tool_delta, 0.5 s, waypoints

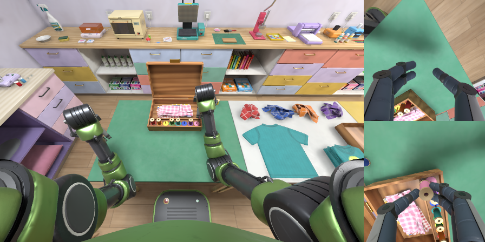R 111 608 480, 1 100 -3, -13 -3 -99, 17, tips 0 -17 144, 12 18 146, -12 16 146. L -402 571 308, 0 100 0, -74 0 67, 33, tips 0 26 145, 12 -25 146, -12 -24 146. Base. Head 0 55. Camera 1533, 0 82 57, 100 0 0

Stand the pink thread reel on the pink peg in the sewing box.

R490519511499499494485t500510496i500489496m500492497 L500500500500500500501t500500500i500500500m500500500 B500500500 E500500
